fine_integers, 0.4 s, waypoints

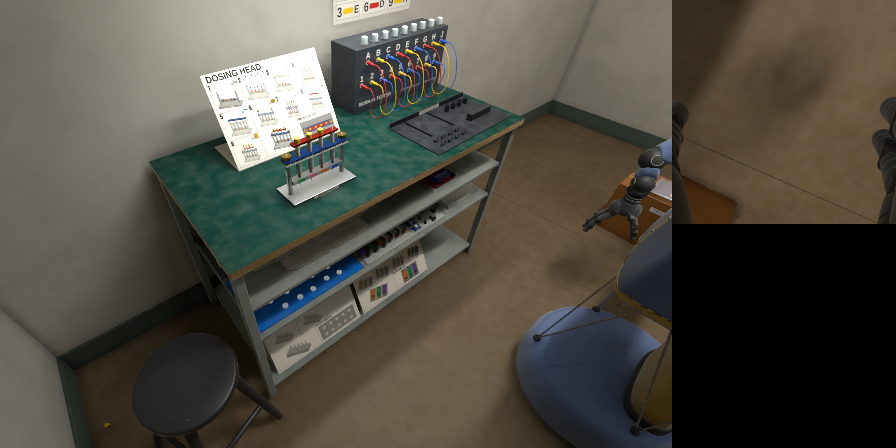R 255 -526 342, -1 0 -100, 90 44 0, 152, tips 0 -92 176, 15 90 178, -15 91 178. Base. Camera 233 1150 1474, 54 -49 -68, -68 -74 -1
25472,-52647,34236,-16559,-26624,22,15230,0,-9201,17642,1517,9014,17762,-1517,9093,17774,0,0,0

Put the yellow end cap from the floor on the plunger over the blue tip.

25433,-52596,43368,-16549,-26614,30,15230,0,-9193,17646,1517,9010,17766,-1517,9066,17767,1,7,2
